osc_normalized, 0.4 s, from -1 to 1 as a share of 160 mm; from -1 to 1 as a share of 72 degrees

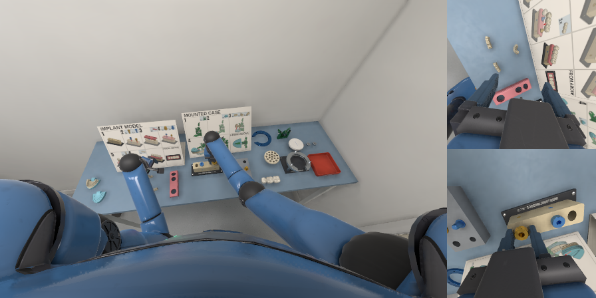R 535 88 934, 0 0 -100, -7 100 0, 35. L 416 407 1011, 30 17 -94, 93 -29 24, 94. Base. Camera 101 5 1717, 56 4 -83, 6 -100 0

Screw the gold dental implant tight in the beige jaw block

[0.002, 0.000, -0.001, 0.000, 0.000, 0.000, 1.00, 0.000, 0.000, 0.000, 0.000, 0.000, 0.000, -1.00, 0.000, 0.000, 0.000]
